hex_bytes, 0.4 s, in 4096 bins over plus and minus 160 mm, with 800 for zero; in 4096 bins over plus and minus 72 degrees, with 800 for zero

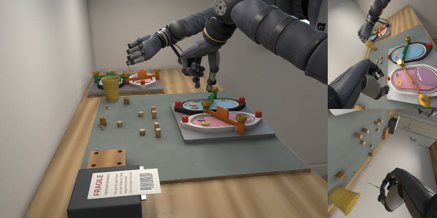R -136 196 1051, -92 38 11, -10 4 -99, 0, tips 17 39 106, 19 51 108, 6 44 69, -10 41 61, -21 40 55. L 96 210 776, 0 100 0, 55 0 -84, 17, tips 15 -24 124, 15 -69 125, 6 -43 74, -10 -40 66, -21 -39 60. Base. Camera 360, -1 33 94, 100 3 0

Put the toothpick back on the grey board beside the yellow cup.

99D7CB9C58297FE814FFF800800800800800800800800800800800800800800800800800800800800800D29800800800800800800800800800800800800800800800800800800
